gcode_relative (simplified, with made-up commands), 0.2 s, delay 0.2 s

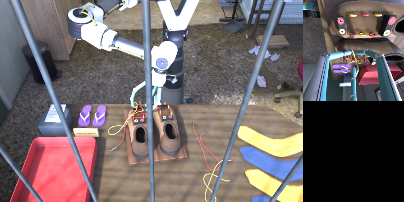R 459 -233 923, 9 -34 -94, 84 -47 26, 47, tips 0 -15 199, 13 8 200, -51 29 200. Base. Camera 1298 -305 1835, -69 8 -72, 14 99 -2

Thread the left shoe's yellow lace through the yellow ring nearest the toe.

G91 G1 X-0.5 Y-3.8 Z-6.9 A-2.4 B0.1 C8.0 S48.2
